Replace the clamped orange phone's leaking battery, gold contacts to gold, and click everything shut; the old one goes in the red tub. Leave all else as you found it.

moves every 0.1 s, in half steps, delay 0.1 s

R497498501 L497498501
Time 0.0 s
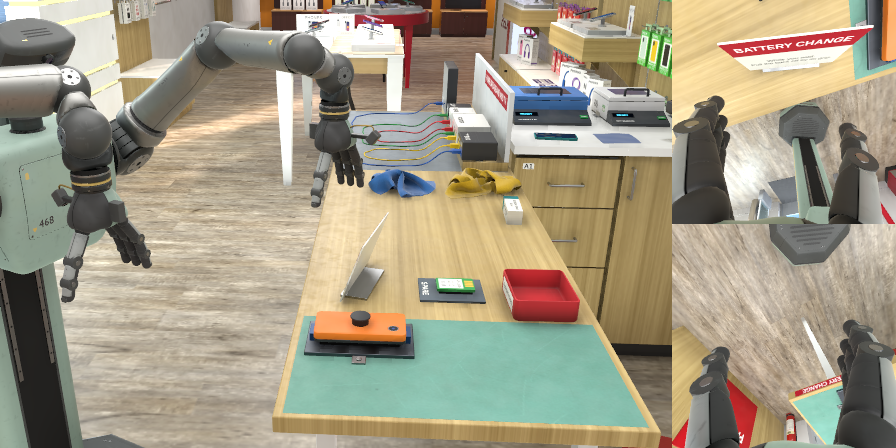C522 R412622508500600500547500588126t500425645i523574647m500574647r477574647e341546483 L506613589500600500453500412126t500576645i523426647m500426647r477426647e443547632

R497496501 L497496501
R499486502e504488501 L497486501e502490494
R499472502e506474500 L497474503e503476497
R497462501e504464499 L497462503e503466497
R497454501e504458501 L497454503e500462489
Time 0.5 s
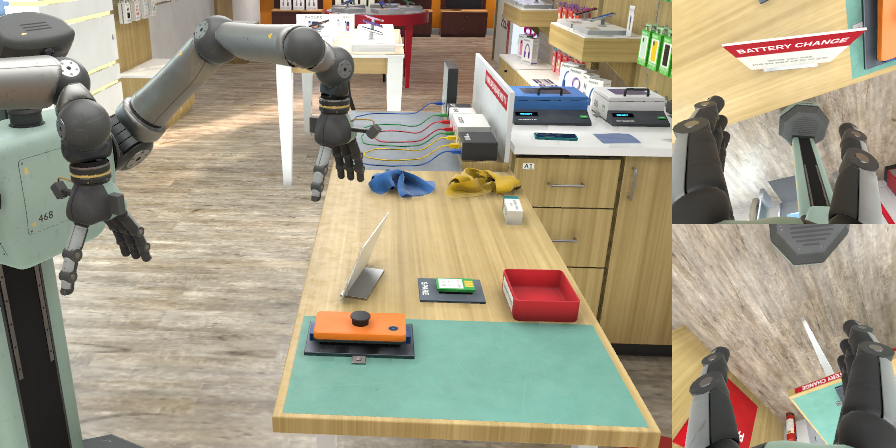C522 R412617508500600500547500588126t500425645i523574647m500574647r477574647e341541483 L506608589500600500453500412126t500576645i523426647m500426647r477426647e443542632

R497448501e502454505 L497446501e497460484
R497450501e502454505 L497450501e498462487
R499454502e504458501 L497456501e501462492
R499458504e506460500 L497460501e502462494
R499458502e504460499 L499458502e502462494
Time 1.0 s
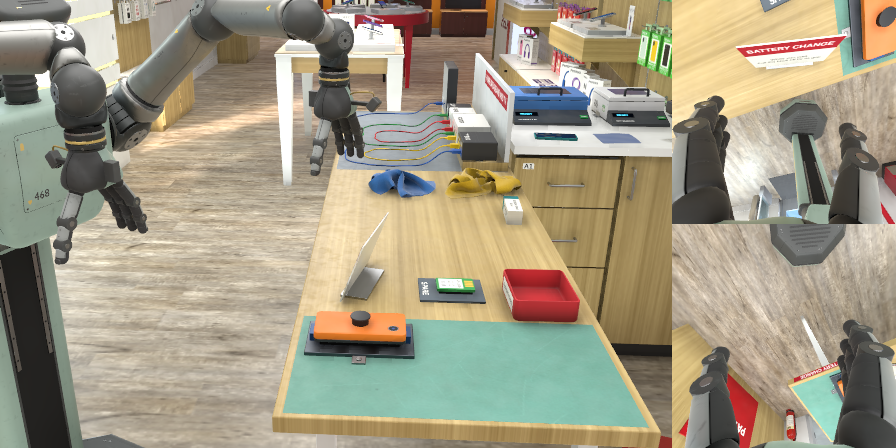C522 R412604508500600500547500588126t500425645i523574647m500574647r477574647e341529483 L505595589500600500453500412126t500576645i523426647m500426647r477426647e442530630

R497458501e504460499 L499458504e502462494
R497458501e504460499 L497458503e502464494
R497456503e504458501 L496456501e501464492
R497458501e504458501 L497458501e503464492
R497460501e506460500 L497460503e504464495
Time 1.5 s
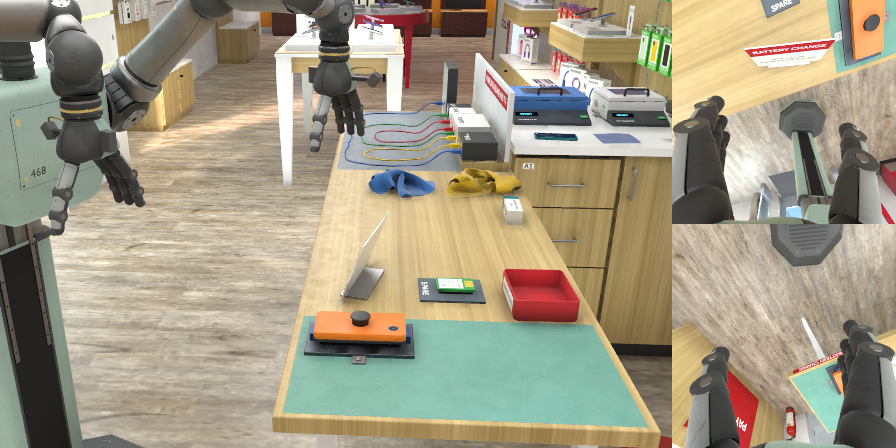C522 R412592508500600500547500588126t500425645i523574647m500574647r477574647e340517483 L506583589500600500453500412126t500576645i523426647m500426647r477426647e442519630

R499458502e506460500 L497460503e502462494
R499458502e506460502 L497460501e502462494
R497460501e504460499 L497462501e504464495
R497470503e506466496 L497470503e508466503
R497482503e508480496 L497482503e506480500
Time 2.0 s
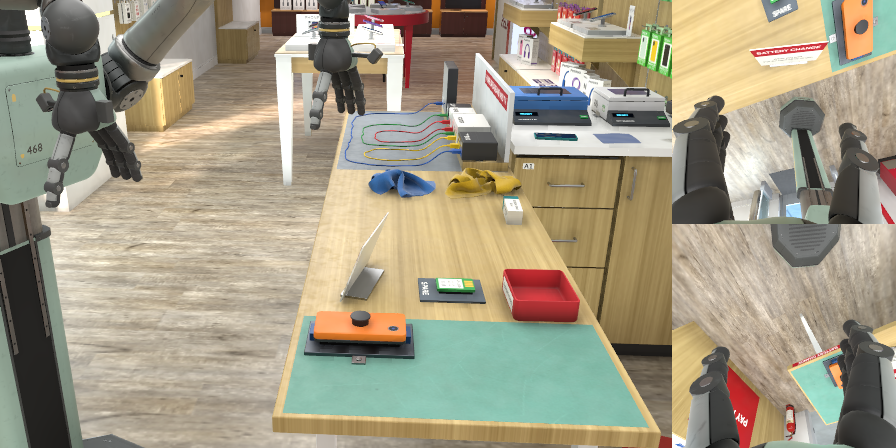C522 R412582508500600500547500588126t500425645i523574647m500574647r477574647e341507483 L506573589500600500453500411126t500576645i523426647m500426647r477426647e443507632

hold
hold
hold
hold
R497498501
hold
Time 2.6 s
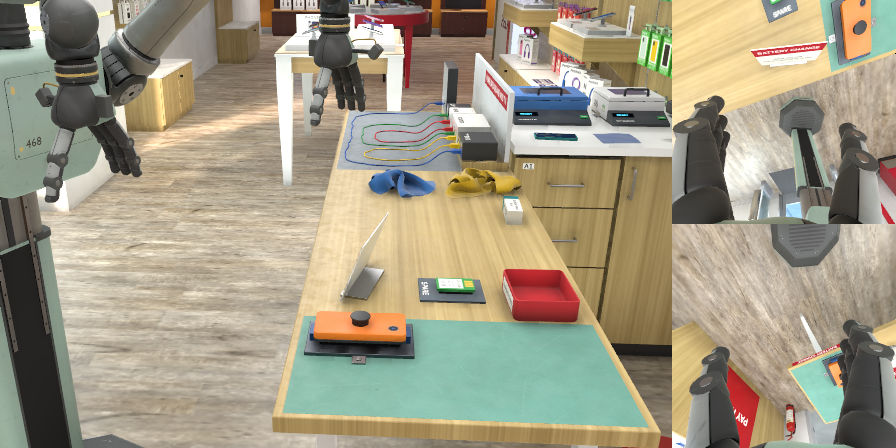C522 R412581508500600500547500588126t500425645i523574647m500574647r477574647e341506483 L506573589500600500453500412126t500576645i523426647m500426647r477426647e443506632

R498498499
R498500495
R498502489499498497500
R496504482499498496500e487502495
R494506476499498496500e482502496
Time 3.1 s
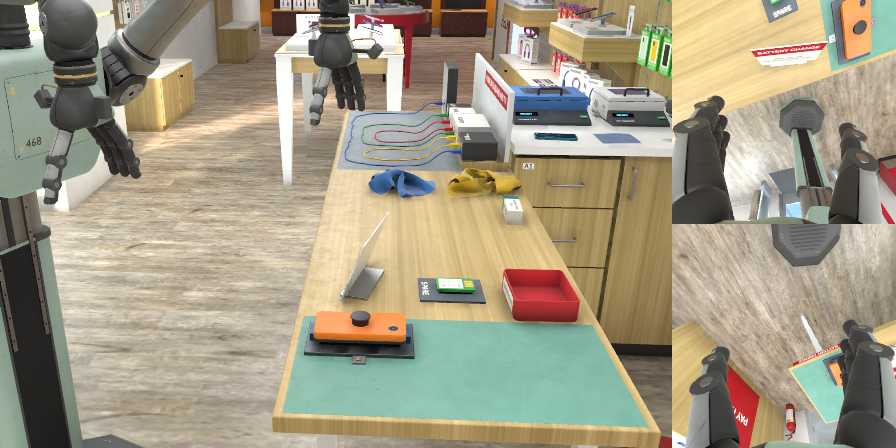C522 R412582506501600500546500589126t500425645i523574647m500574647r477574647e339506482 L506573589500600500453500412126t500576645i523426647m500426647r477426647e443507632

R493508472498498493500e481504493
R493510468498496493500e478506490
R492512463499494491500e472508488
R491516459497496490500e469510487
R488518457497496490500e467514486
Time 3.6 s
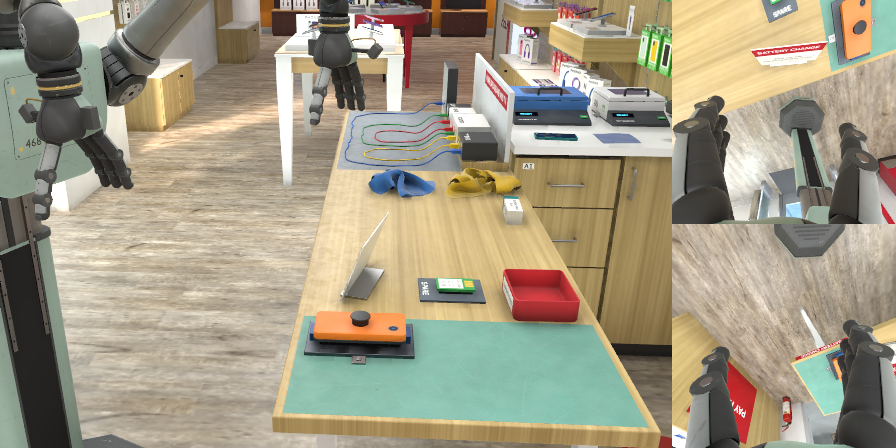C522 R411585496508600499543497590126t500425645i523574647m500574647r477574647e331508479 L506573589500600500453500412126t500576645i523426647m500426647r477426647e443506632

R486522457500494489500e463516485
R486524457500492489500e459518483
R485530454498492487500e457524483
R483534458499492485500e453528483
R480538461499492485500e451532482
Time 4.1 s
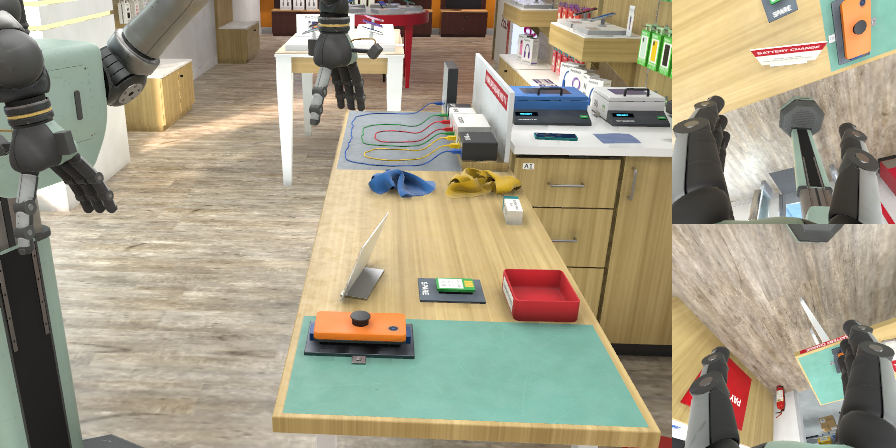C522 R408593483519598499537494593126t500425645i523574647m500574647r477574647e318514474 L506573589500600500453500412126t500576645i523426647m500426647r477426647e443507632

R481542465499490485500e454536481
R484546473500490483500e454542481
R486552480502490482500e453548483
R489556490503488480500e453552483
R492556499501488479500e455556484
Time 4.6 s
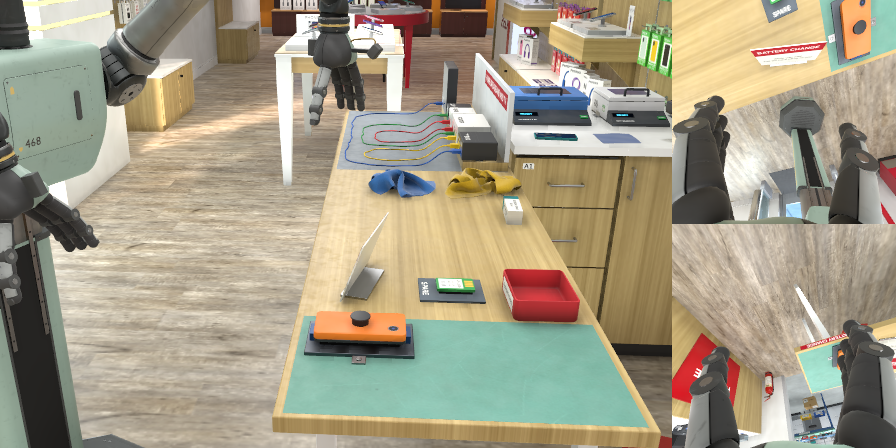C522 R404606474534594503526488596126t500425645i523574647m500574647r477574647e303527469 L505573589500600500453500412126t500576645i523426647m500426647r477426647e443507632

R496558511502488477500e461566484
R502558524504486476500e463572485
R508558537505486474500e471574487
R515556552505488474500e475578487
R521550565506488472500 L499500504
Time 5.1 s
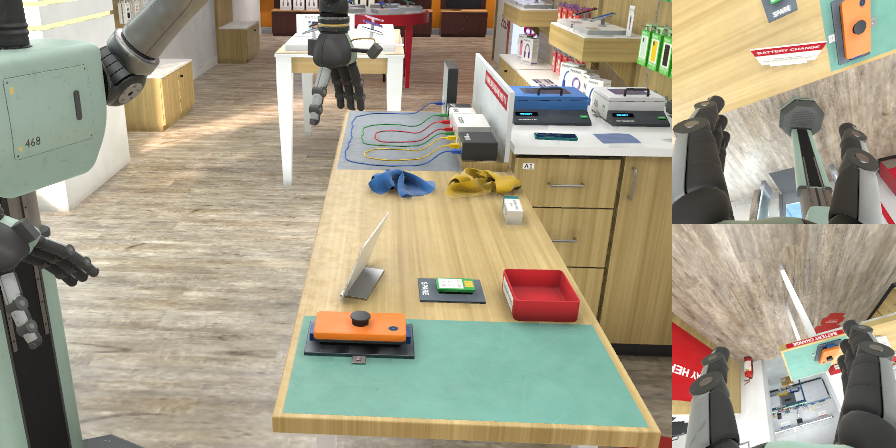C522 R405623480554584511510480598126t500425645i523574647m500574647r477574647e293548465 L505572589500600500453500412126t500576645i523426647m500426647r477426647e443507632

R525542577506486470500e488588491
R530534589506486470500e496594492
R528524589507490475500
R519512564513496488500e510574497
R513504541517498500500e516558497
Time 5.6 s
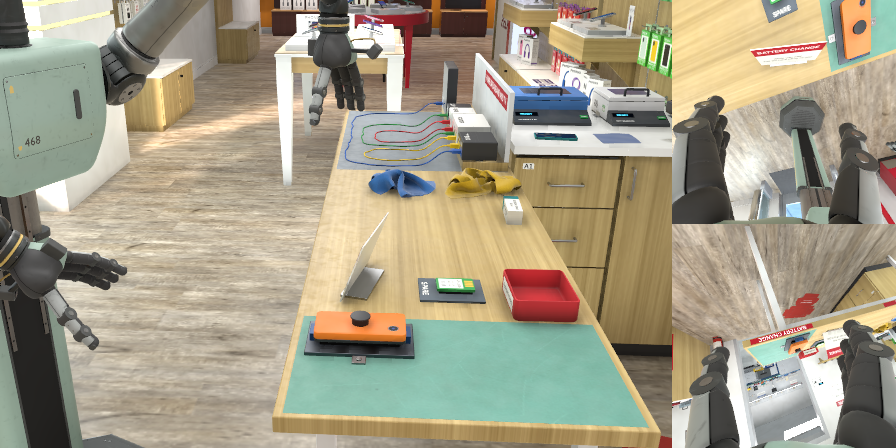C522 R414633502570567524494472596126t500425645i523574647m500574647r477574647e292570464 L505573589500600500453500412126t500576645i523426647m500426647r477426647e443506632

R514502537518494504500e524548494
R516502540516492504500e530544494
R516500544515492505500e537540492
R514500550514490507500e544532490
R516496550512488507500e548528490
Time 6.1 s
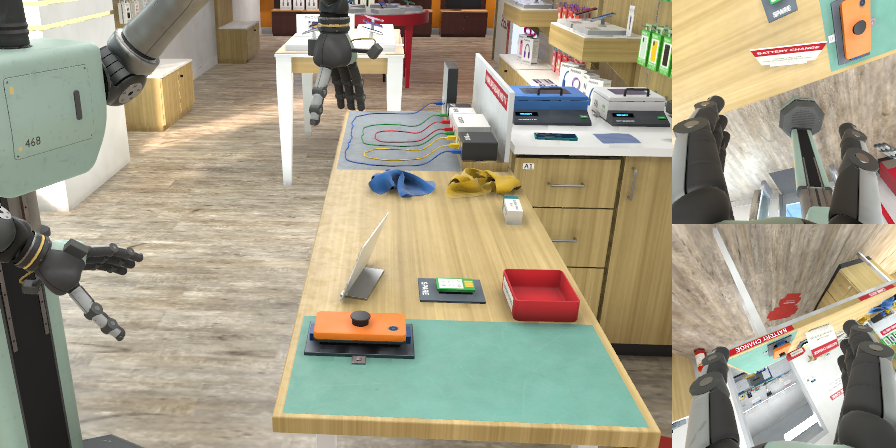C522 R418634512566565538490458590126t500425645i523574647m500574647r477574647e300580462 L505573589500600500453500411126t500576645i523426647m500426647r477426647e443507632

R514496550510488508500e552524491
R511496553507486509500e557518491
R510496550505484510500e561510490
R506498547502484511500e561504490
R505498544500484511500e560500492
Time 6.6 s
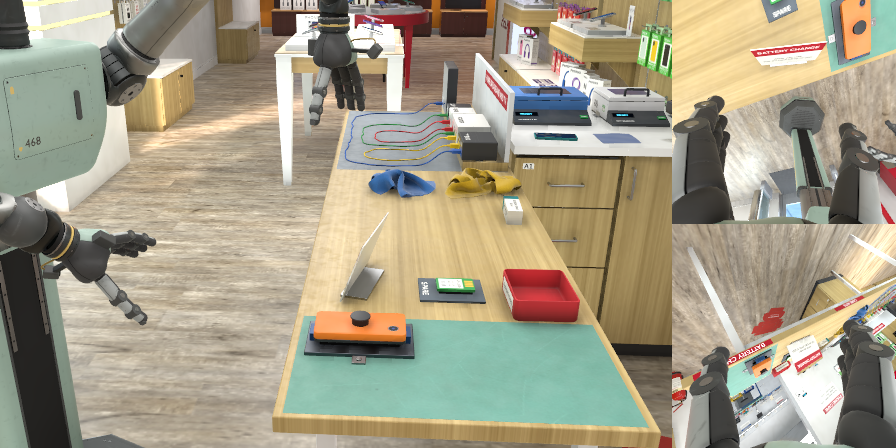C522 R421633525555567551482450585126t500425645i523574647m500574647r477574647e315583459 L505573589500600500453500412126t500576645i523426647m500426647r477426647e443507632

R500498540500484513500e564488493
R498498535497486514500e566478494
R496500528493486512500e561478496
R494502523491486514500e560474498
R494502517488486515500e558468499
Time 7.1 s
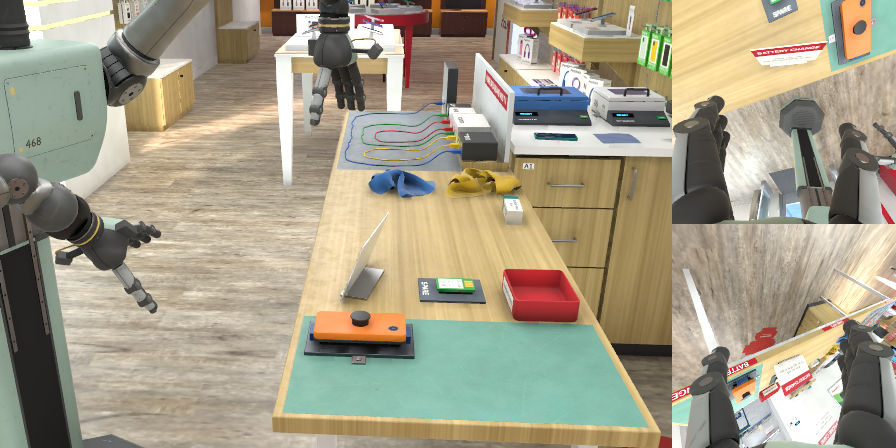C522 R421634535539574555477450583126t500425645i523574647m500574647r477574647e331578457 L506572589500600500453500411126t500576645i523426647m500426647r477426647e443507632

R493502508486488514500e557460501
R490502503484490514500e550456503
R489500496483492513500e548452502
R491500490483494513500e543450505
R489500483482496515500e540448508
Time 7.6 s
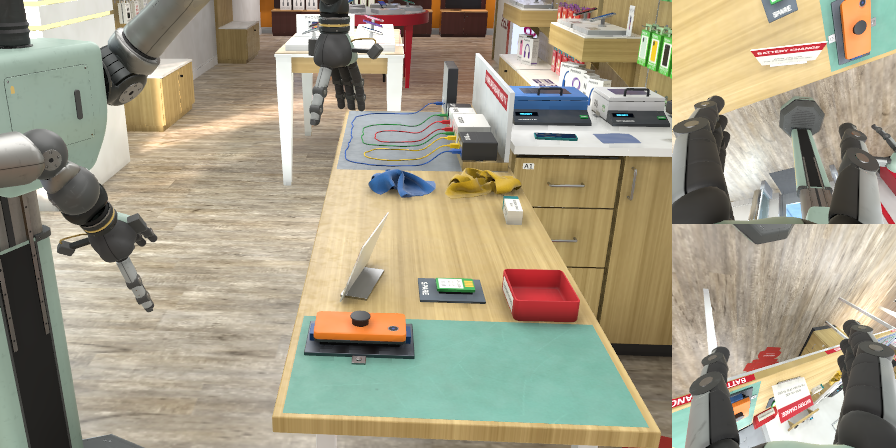C522 R419635535523585547475458587126t500425645i523574647m500574647r477574647e343566458 L506573589500600500453500412126t500576645i523426647m500426647r477426647e443507632

R491498478480496514500e539452510
R490496475481498512500e533448514
R491494473481500512500e528446512
R491492467480500510500e524450515
R491490467480502510500e521452514
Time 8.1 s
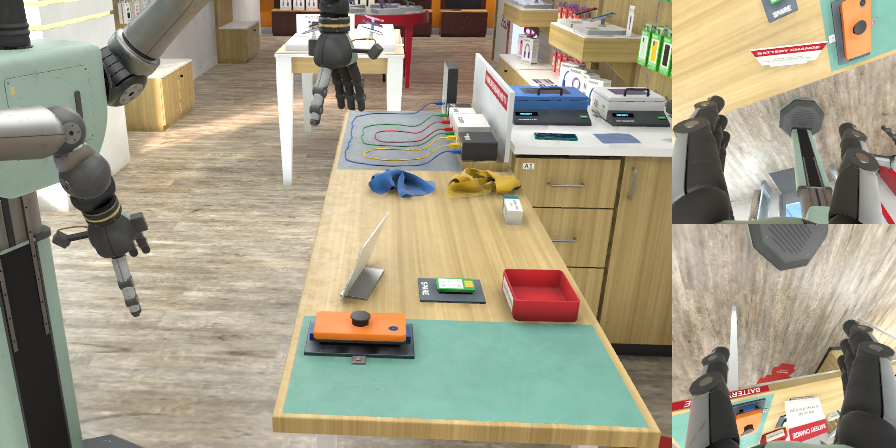C522 R416634527510595530477473594126t500425645i523574647m500574647r477574647e351551461 L506573589500600500453500412126t500576645i523426647m500426647r477426647e443507632

R491490465482504508500e519458518
R493488466482504508500e517458517
R493486468483504507500e515456518
R492486469483504507500e514462516
R492486469485504505500e511468517
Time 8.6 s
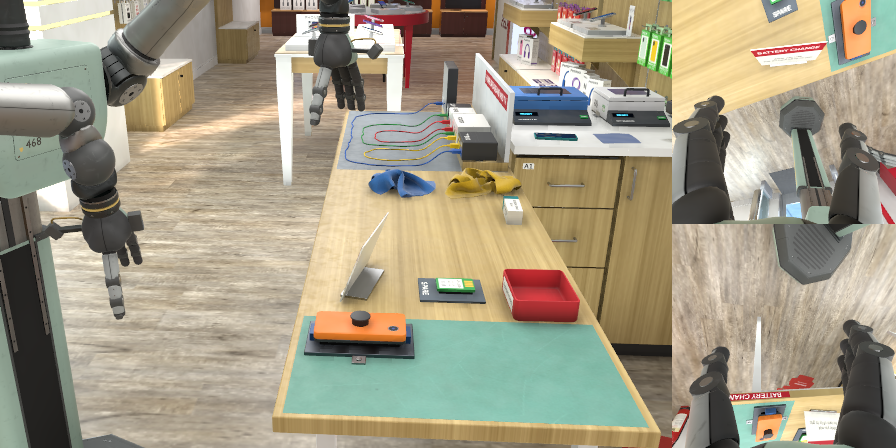C522 R414632518505599515482486597126t500425645i523574647m500574647r477574647e354540465 L506573589500600500453500412126t500576645i523426647m500426647r477426647e443506632

R495486473488504504500e509470516
R494486475488504504500e508474513
R493488478488504504500e509478512
R494490481490504503500e507480511
R495490485493502502500e504484508
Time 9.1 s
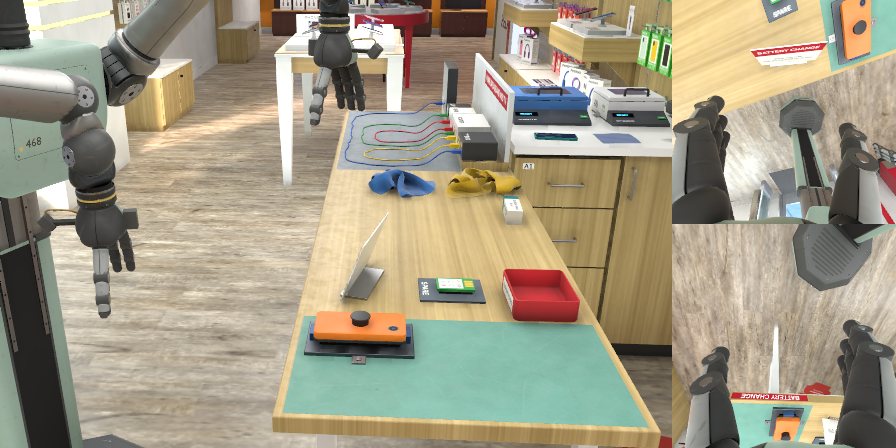C522 R413629510501600504487496599126t500425645i523574647m500574647r477574647e354533468 L506573589500600500453500412126t500576645i523426647m500426647r477426647e443507632

R497492490496502501500e504490508
R496494494496502501500
R497496497
hold
hold
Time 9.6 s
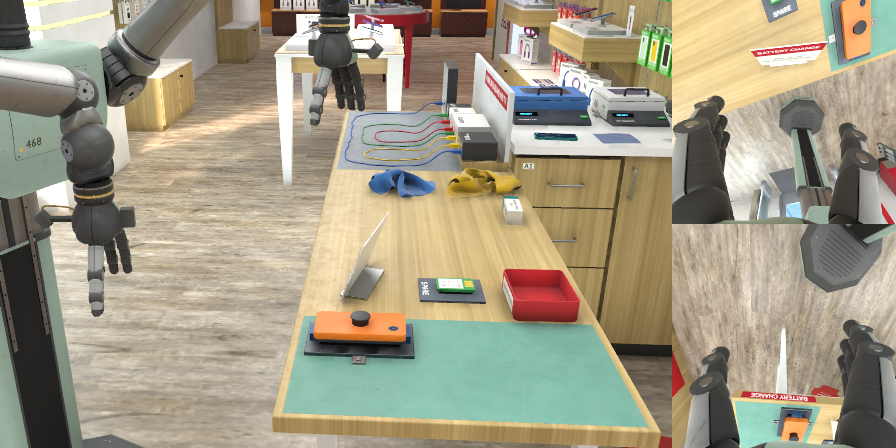C522 R412627508500600500488500599126t500425645i523574647m500574647r477574647e354531469 L506573589500600500453500411126t500576645i523426647m500426647r477426647e443507632

hold
hold
hold
R497498503
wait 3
B502501499
B508502498
R499498502 B515504496
B522507493
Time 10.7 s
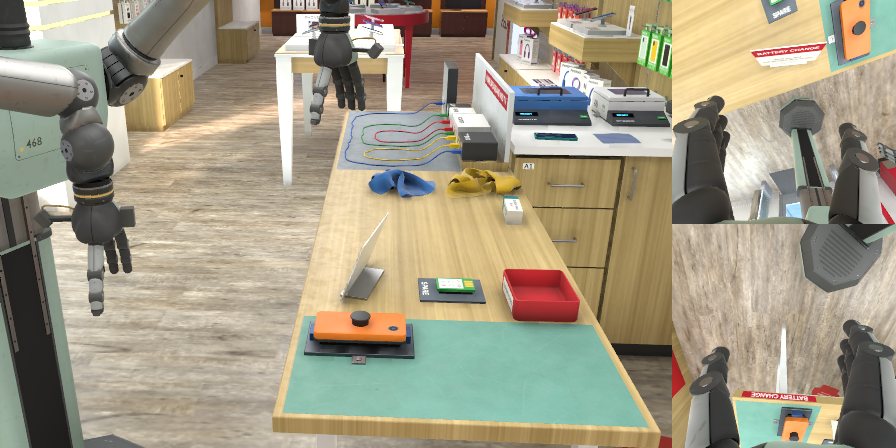C522 R413627507500600500489500599126t500425645i523574647m500574647r477574647e357531468 L507572588500600500453500412126t500576645i523426647m500426647r477426647e447507630

B529509491
B535510490
B539511488
B543513486
B547514486
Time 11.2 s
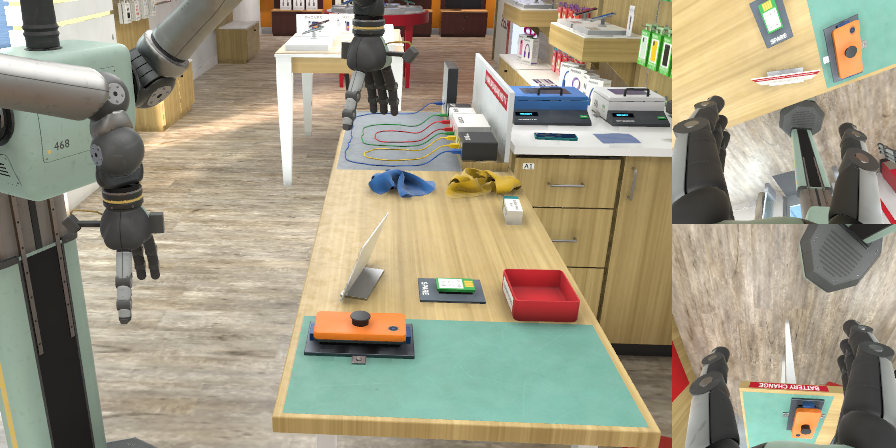C522 R429627500500600500492500600126t500425645i523574647m500574647r477574647e371531464 L526573577500600500450500414126t500576645i523426647m500426647r477426647e468507621

B550514485
B551514484
B551515484
B551515485
B551515485
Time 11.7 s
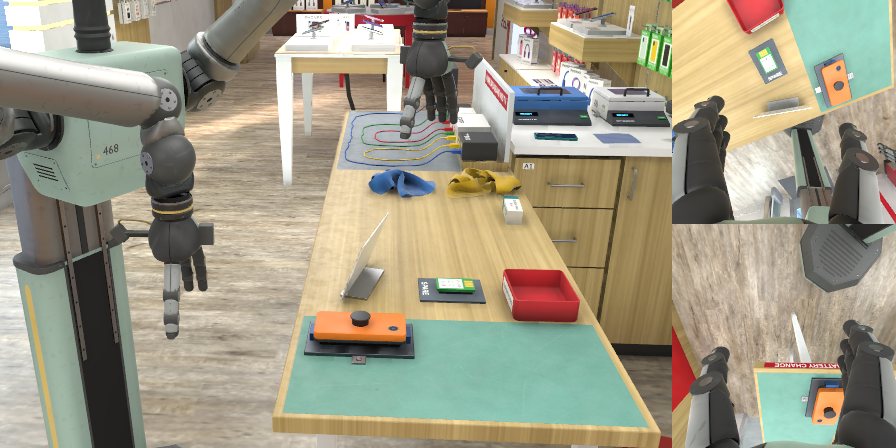C522 R451627488500600500498500600126t500425645i523574647m500574647r477574647e391531455 L552573559500600500444500417126t500576645i523426647m500426647r477426647e497507607

B548514485
B545513486
B540512488
B536511489
R497498503500500500500 B530509491
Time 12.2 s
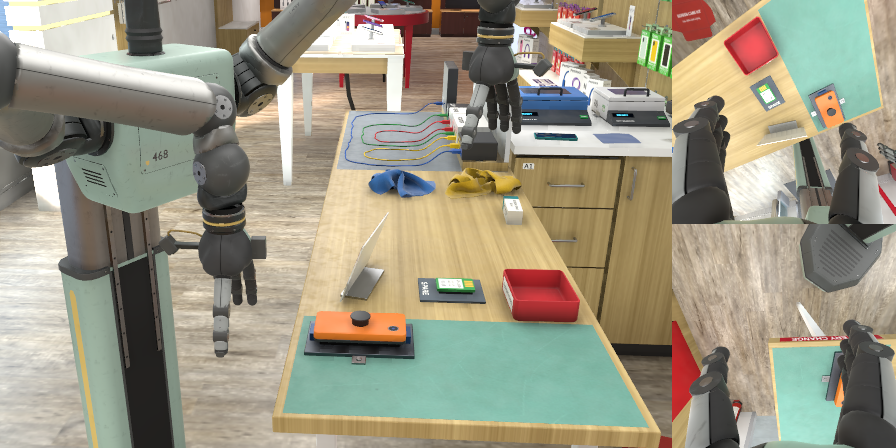C522 R470627477500600500504500600126t500425645i523574647m500574647r477574647e408531447 L575573542499600500440500420126t500576645i523426647m500426647r477426647e522507594

B525507493
B518505494
B511503496
hold
hold
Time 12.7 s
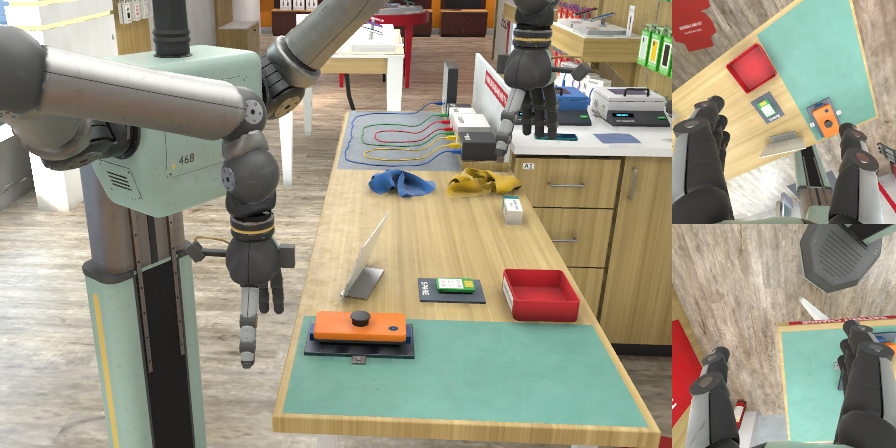C522 R478627471500600500506500600126t500425645i523574647m500574647r477574647e414531444 L585573535499600500438500421126t500576645i523426647m500426647r477426647e530506589

R495496502
hold
hold
hold
hold
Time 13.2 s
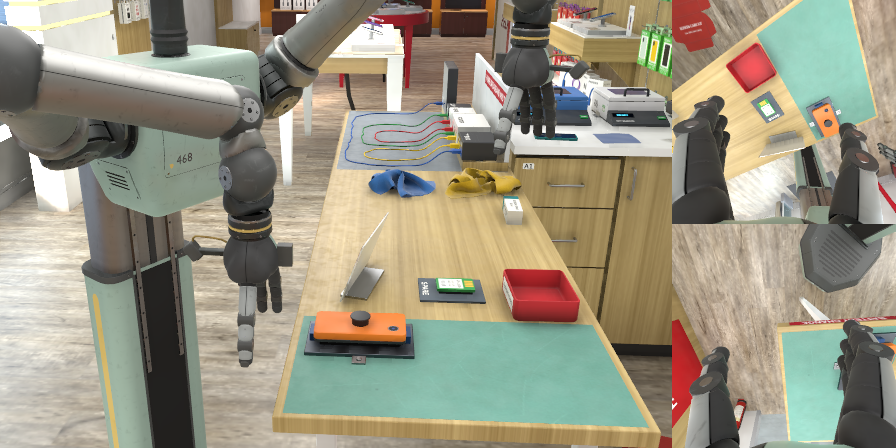C522 R477627472500600500506500600126t500425645i523574647m500574647r477574647e414531444 L584573535500600500439500421126t500576645i523426647m500426647r477426647e530507588

hold
hold
hold
hold
Li500495498r500495498
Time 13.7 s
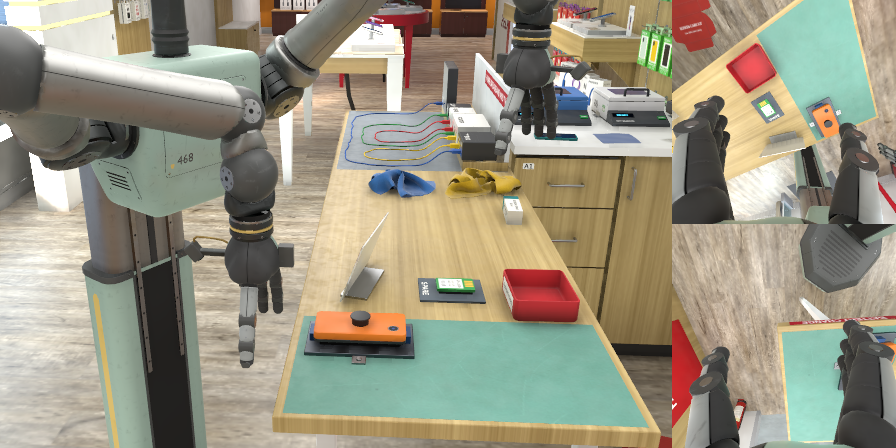C522 R477627472500600500506500600126t500425645i523574647m500574647r477574647e414531444 L584572535500600500438500421126t500576645i523426647m500426647r477426647e530507588

Li500485492r500485492
Li500483491r500483491
Li500478486r500478486
Li500484489r500484489
Li500489492r500489492
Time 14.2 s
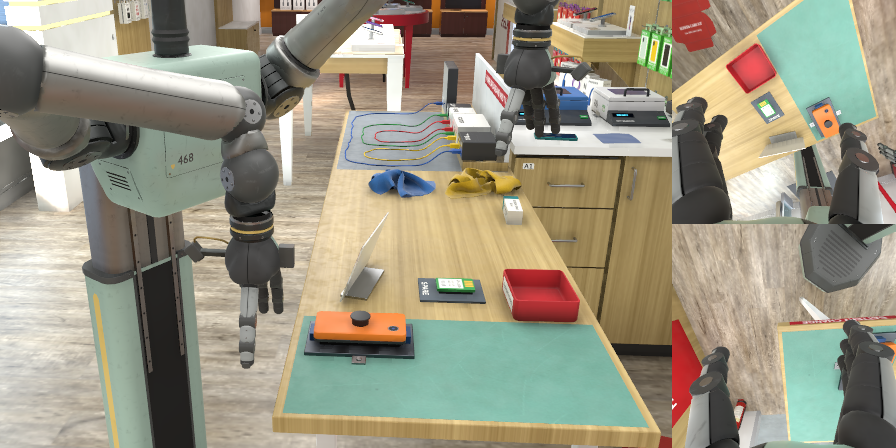C522 R477627472500600500506500600126t500425645i523574647m500574647r477574647e414531444 L584573535500600500438500421126t500576645i523402633m500426647r477402633e530507588

Li500495496r500495496
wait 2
Ri500506498r500506498
Ri500516492r500516492
Ri500516491r500516491
Ri500522485r500522485
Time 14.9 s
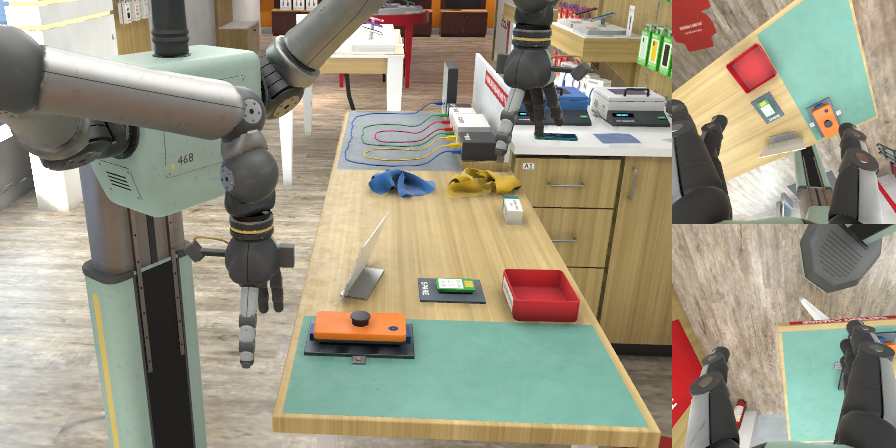C522 R477627472500600500506500600126t500425645i523583643m500574647r477583643e414531444 L584573535500600500438500421126t500576645i523397629m500426647r477397629e530507588

Ri500516489r500516489
Ri500512491r500512491
hold
Ri500501499r500501499
R499500504t500502500m500498500 L495502502t500498500m500502500
